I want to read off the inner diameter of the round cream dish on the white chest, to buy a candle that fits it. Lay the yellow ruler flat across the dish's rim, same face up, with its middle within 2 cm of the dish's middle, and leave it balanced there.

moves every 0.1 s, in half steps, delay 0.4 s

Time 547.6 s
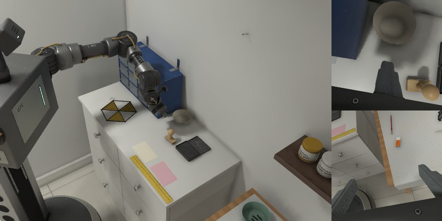C540 R451748342557566549556512418110e350698321 L510775562537588529562500421000e458688589

L517502509
hold
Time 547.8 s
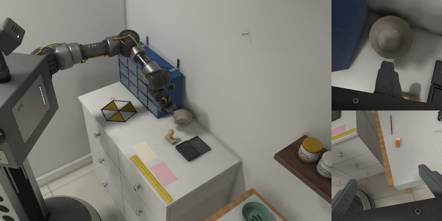C540 R451748342557566549556512418110e350698321 L518775565533589532569500428000e461686584

hold
hold
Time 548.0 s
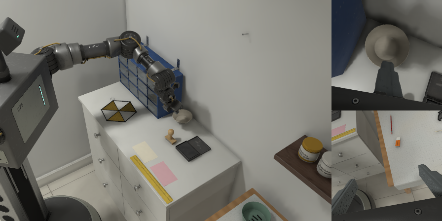C540 R451748342557566549556512418110e350698321 L522775567532588534573500432000e462686581

hold
L508518514498500502500
